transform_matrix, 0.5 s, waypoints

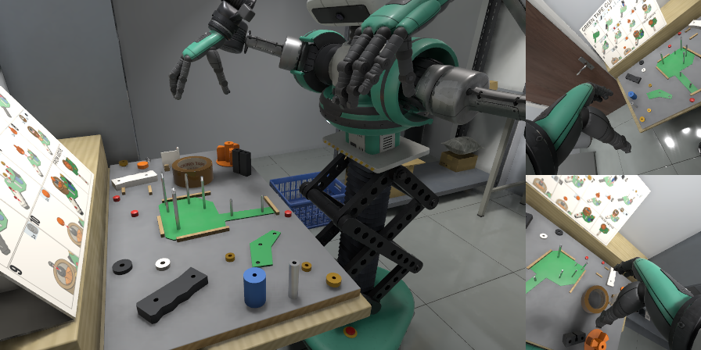R 498 -12 266, 0 0 -100, 100 0 0, 96, tips 15 -12 123, 21 106 124, 4 106 125, -13 107 122, -28 104 102. L 350 417 335, 0 0 -100, -100 0 0, 96, tips 15 12 123, 21 -106 124, 4 -106 125, -13 -107 122, -28 -104 102. Base. Camera 683 798 440, -35 -83 -43, -92 39 -1
right matrix: 0.000 1.000 0.000 0.498 1.000 0.000 0.002 -0.012 0.002 0.000 -1.000 0.266; gripper: 0.096; thumb: 0.015 -0.012 0.123; index: 0.021 0.106 0.124; middle: 0.004 0.106 0.125; ring: -0.013 0.107 0.122; little: -0.028 0.104 0.102
left matrix: 0.000 -1.000 0.000 0.350 -1.000 0.000 0.001 0.417 -0.001 0.000 -1.000 0.335; gripper: 0.096; thumb: 0.015 0.012 0.123; index: 0.021 -0.106 0.124; middle: 0.004 -0.106 0.125; ring: -0.013 -0.107 0.122; little: -0.028 -0.104 0.102
base: 0.000 0.000 0.000

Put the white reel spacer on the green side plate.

left matrix: 0.000 -1.000 0.000 0.351 -1.000 0.000 0.001 0.417 -0.001 0.000 -1.000 0.335
base: 0.055 0.121 -0.019
